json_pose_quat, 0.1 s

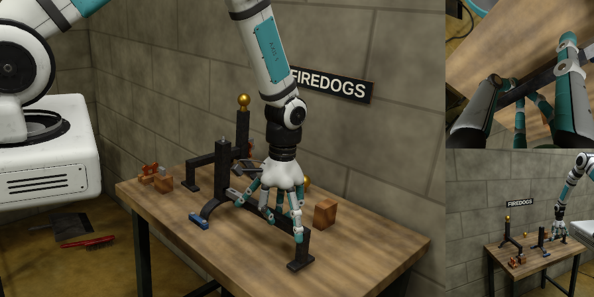R 556 48 90, -2 -4 -100, 95 31 -3, 21, tips 0 -18 146, 98 -32 141, 11 16 145, -10 16 146, -89 -29 145. Base. Camera 141 -630 582, 35 86 -38, 93 -36 3
{"arm": {"position": [0.556, 0.048, 0.090], "rotation": [0.006, 0.586, 0.810, -0.022], "gripper": 0.021, "thumb": [0.000, -0.018, 0.146], "index": [0.098, -0.032, 0.141], "middle": [0.011, 0.016, 0.145], "ring": [-0.010, 0.016, 0.146], "little": [-0.089, -0.029, 0.145]}, "base": [0.000, 0.000, 0.000]}

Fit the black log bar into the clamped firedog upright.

{"arm": {"position": [0.552, 0.056, 0.094], "rotation": [0.005, 0.586, 0.810, -0.021], "gripper": 0.006, "thumb": [0.000, 0.008, 0.128], "index": [0.100, -0.032, 0.140], "middle": [0.008, -0.003, 0.135], "ring": [-0.008, -0.006, 0.135]}}
